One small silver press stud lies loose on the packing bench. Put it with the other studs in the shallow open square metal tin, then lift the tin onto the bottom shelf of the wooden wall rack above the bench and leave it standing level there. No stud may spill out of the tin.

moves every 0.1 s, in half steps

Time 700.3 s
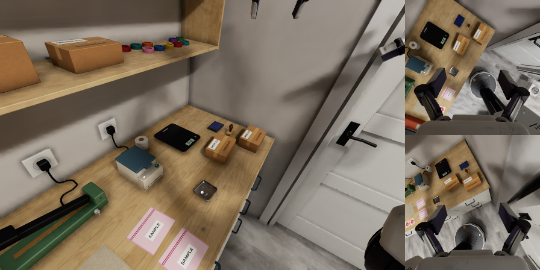C537 R661527419446573541578526557096e710470322 L549507391511590542599490495096e563470293

R501498497 L501498497
R501504497 L501504497
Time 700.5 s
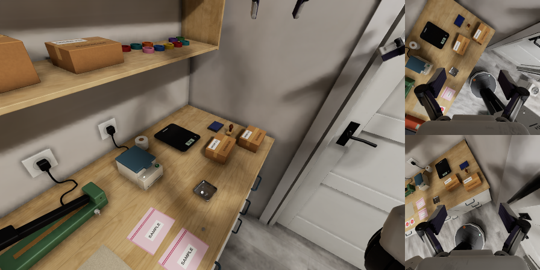C537 R662527419446573541578526557096e710470321 L549507391511590542599490495096e563470293

R501516497e498518505 L501516497e499518507
R499532498e496536506 L500532496e498536505
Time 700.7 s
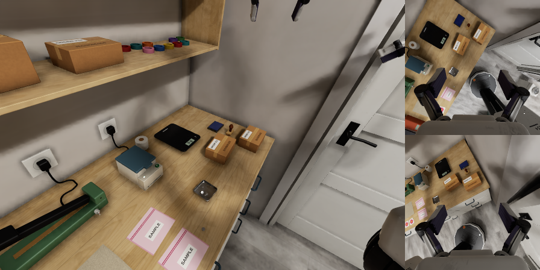C537 R662530419446573541578526557096e710471322 L549509391511590542599490495096e563471293

R499546498e496548506 L500546496e498548505
R499554498e499548507 L499554498e497548504
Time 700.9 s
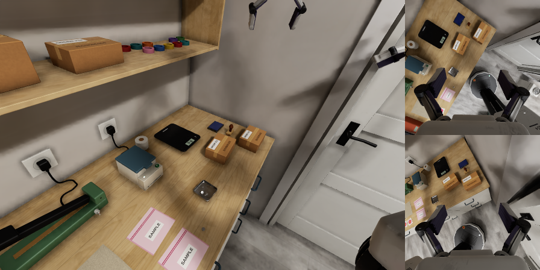C537 R661535419446573541578526557096e709475322 L549514391511590542599490495096e563475293

R500550496e499546507 L499552498e498546505
R500542496e498544505 L501542497e498546505
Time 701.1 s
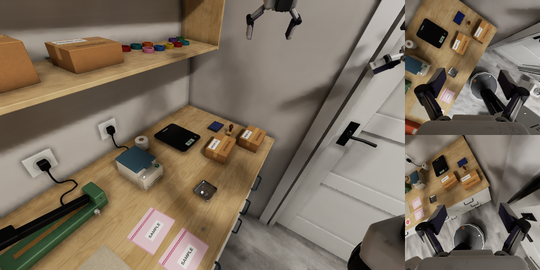C537 R661539419446573541578526557096e710480322 L549519392512590542599490495096e563480293

R500538496e497544504 L500538496e500544504
R500540496e498544505 L500540496e499546507
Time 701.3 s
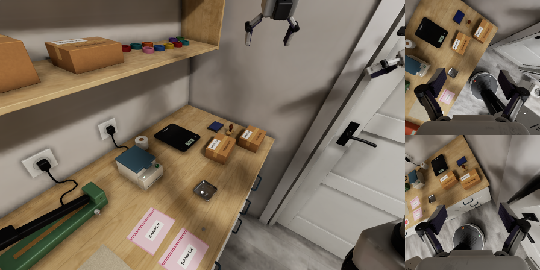C537 R661543419446573541578526557096e710484322 L549523391511590542599490495096e563484293

R501542497e498546505 L501544497e499546507
R501540497e498546505 L501540497e499546507
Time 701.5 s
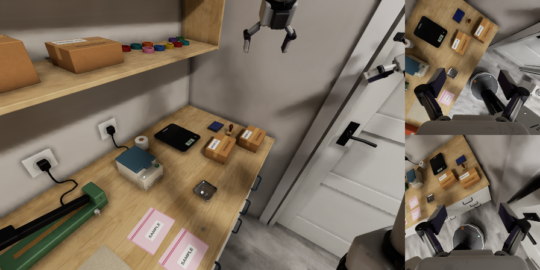C537 R661548419446573541578526557096e710489322 L549527391511590542599490495096e563489293

R501532497e497544504 L501532497e499546507
R501516497e496530502 Le499534507
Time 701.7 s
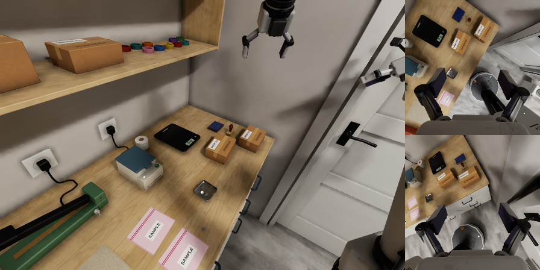C537 R662552419446573541578526557096e710493322 L549532391511590542599490495096e563493293

hold
L500498496
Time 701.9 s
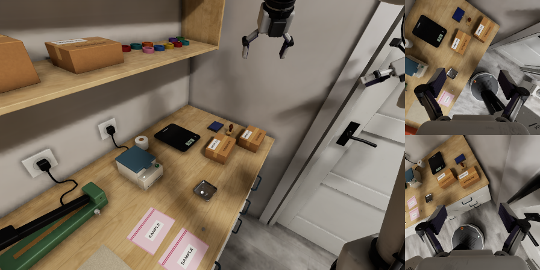C537 R662552419446573541578526557096e710495321 L549531391511590542599490495096e563495293

hold
hold
hold
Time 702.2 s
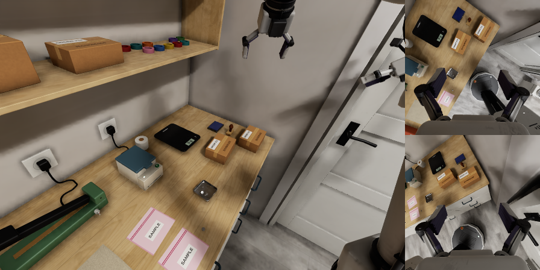C537 R662552419446573541578526557096e710495322 L549531391511590542599490495096e563495293

L495512489497508508500
L492524479495516518494
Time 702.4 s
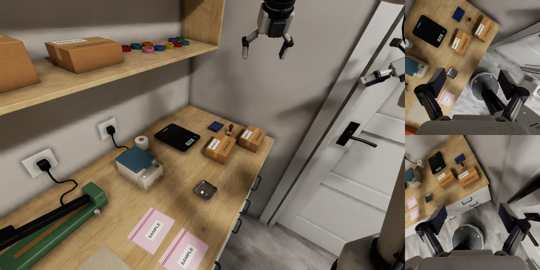C537 R662552419446573541578526557096e710495322 L548532391511591541599491493096e563495293

L489534472490522527500
L488538466488528530489
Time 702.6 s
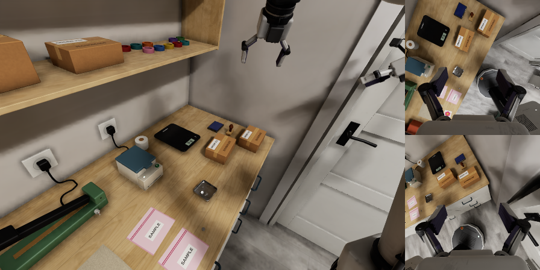C537 R661552419446573541578526557096e710495322 L548535389507592539599497488091e564494291

L484546461484534536500
L481554456479540541495
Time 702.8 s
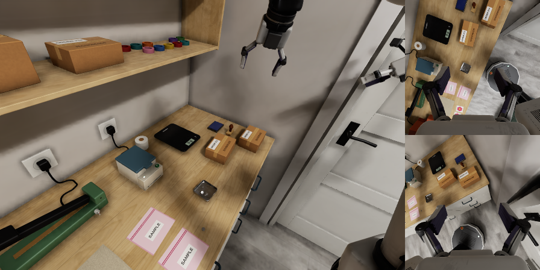C537 R662552419446573541578526557096e710495322 L546541385498594533596511474084e566494290

L480558454475544541500
L480556454472546540496
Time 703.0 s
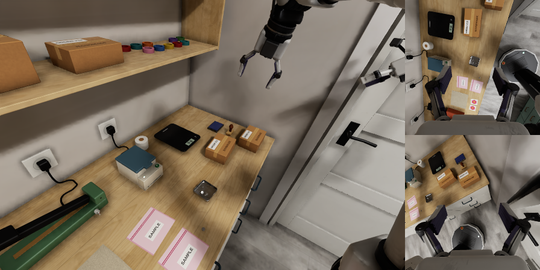C537 R662552419446573541578526557096e710495322 L544547380489596526588521458079e568493289

L480554454470546539500
L481554456467546538495
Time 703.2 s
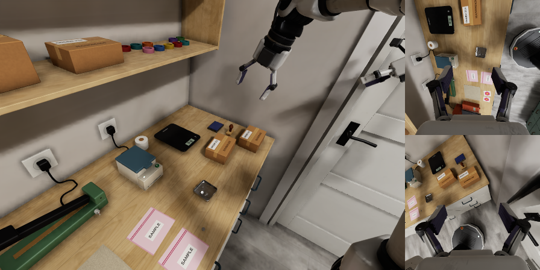C537 R662552419446573541578526557096e710495322 L542553376479596518576527442075e571493289

L482552458465544534500
L482552458462544531496
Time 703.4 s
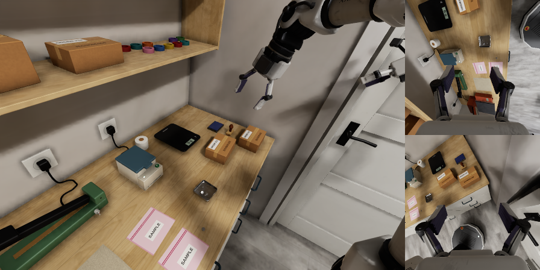C537 R662552419446573541578526557096e710495322 L540557373472595513566529431070e574493290

L482550458461544530500
L483548459460544528496
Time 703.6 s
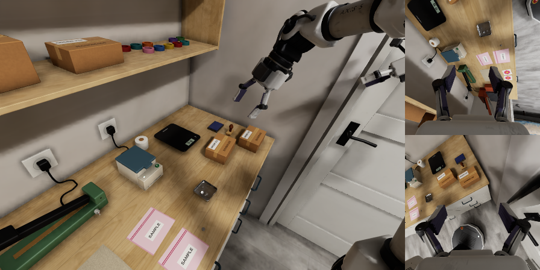C537 R662552419446573541578526557096e710495322 L539562369463593505551525418066e577493291

L483548459457544525500
L484546461456544523495
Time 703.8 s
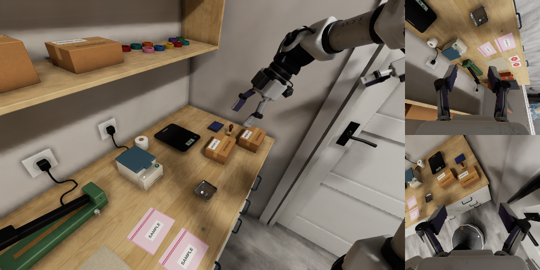C537 R662552419446573541578526557096e710495322 L537567365455589498535516408061e580494293

L484546461454542520500
L484546461453542518496
